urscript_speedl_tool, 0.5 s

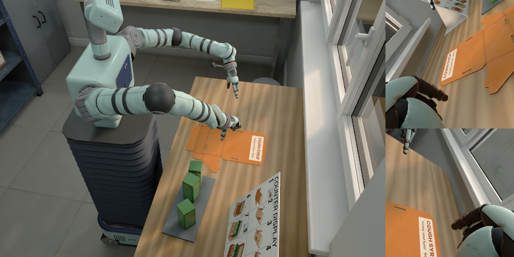R 141 983 937, 8 99 6, 80 -10 60, 60, tips 13 -10 103, 13 88 104, 5 37 63. L 183 1064 1301, 4 99 -10, -37 10 92, 60, tips 13 10 103, 13 -88 104, 6 -37 62. Base. Camera 1161, -1 71 70, 100 2 0

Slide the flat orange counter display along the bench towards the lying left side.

speedl(in_tool([-0.005, -0.017, 0.116, 0.01, -0.03, 0.23]), a=5) # right
rq_move(157) # right
set_thumb([0.002, 0.037, -0.019]) # right
set_index([0.000, -0.031, -0.014]) # right
set_middle([0.000, 0.000, 0.000]) # right
speedl(in_tool([0.001, 0.007, 0.046, 0.00, 0.00, 0.00]), a=5) # left
rq_move(158) # left
set_thumb([0.002, -0.038, -0.017]) # left
set_index([0.000, 0.031, -0.012]) # left
set_middle([0.000, 0.000, 0.000]) # left
set_base([0.000, 0.000, 0.000])
